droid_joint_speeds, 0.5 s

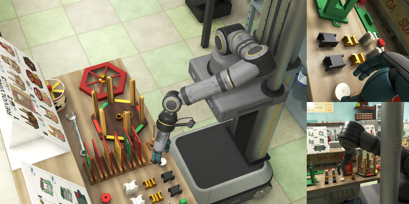R joints -89 60 -72 115 104 49 -70, 437 262 58, -10 1 -99, 81 58 -7, 41, tips 13 14 104, 18 66 105, 4 69 105. Torso joints 537. Base. Camera 826 1087 1507, -24 -57 -78, -93 37 1

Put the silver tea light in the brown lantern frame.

[0.01, 0.00, 0.01, 0.00, 0.01, -0.01, -0.01, 0.45, -0.001, -0.030, 0.004, 0.000, 0.018, 0.002, 0.000, 0.006, 0.001, 0.000, 0.000, 0.000, 0.000]
